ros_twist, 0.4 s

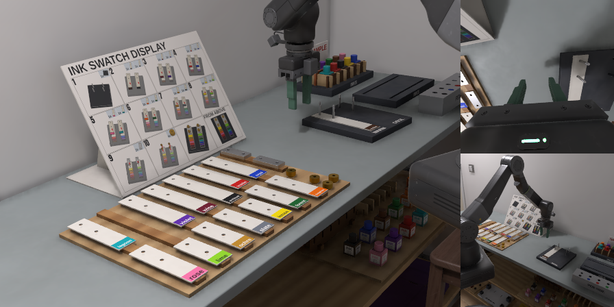R 627 57 92, 0 0 -100, 31 -95 0, 47. Base. Camera -626 911 566, 82 -43 -37, -48 -88 -4

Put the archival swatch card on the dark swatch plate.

twist: {linear: {x: -0.071, y: 0.224, z: -0.001}, angular: {x: 0.00, y: -0.01, z: 0.04}}
gripper: {position: 0.047}
cmd_vel: {linear: {x: 0.000, y: 0.000}, angular: {z: 0.000}}
